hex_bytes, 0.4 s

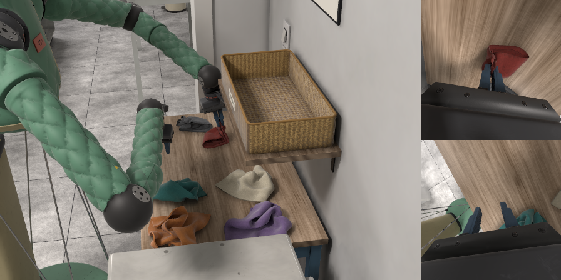R -208 970 1546, 4 93 38, 99 1 -13, 43. L 5 1010 1798, 17 99 5, -95 17 -27, 5. Base. Camera 1871, -2 52 86, 100 3 0

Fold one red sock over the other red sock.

8008048038008008009D180981A7FF82E813817FFF800800800
